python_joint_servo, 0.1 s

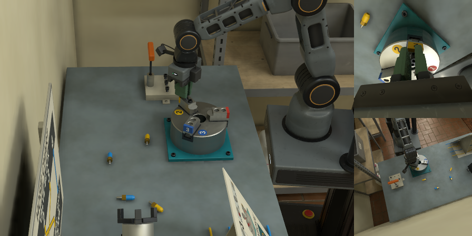R joints -9 10 108 0 62 41, 461 61 134, 0 0 -100, -54 -84 0, 11. Torso joints 442. Base. Camera 469 1470 1162, 0 -78 -63, -100 -4 5
arm.servo_j([-0.150, 0.179, 1.880, 0.005, 1.082, 0.716])
arm.gripper.move(0.011)
torso.move(0.442)
base.move(0.000, 0.000, 0.000)

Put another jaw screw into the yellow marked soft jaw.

arm.servo_j([-0.150, 0.185, 1.888, 0.005, 1.067, 0.716])
arm.gripper.move(0.000)
